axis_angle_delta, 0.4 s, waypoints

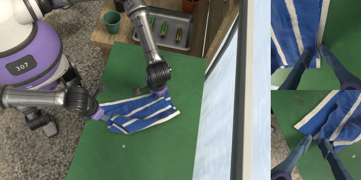R 548 195 1030, 4 28 -96, 96 26 12, 21. L 572 429 1018, -8 10 -99, -99 -12 7, 19. Camera 876 136 1886, -37 24 -90, 52 85 1

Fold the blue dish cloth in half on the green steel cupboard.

right position: 0.0 0.0 -0.7; rotation: 0.43 -0.04 -0.90 0.2
left position: 0.0 0.0 -0.1; rotation: 0.01 0.22 -0.98 0.1; gripper: 1.9
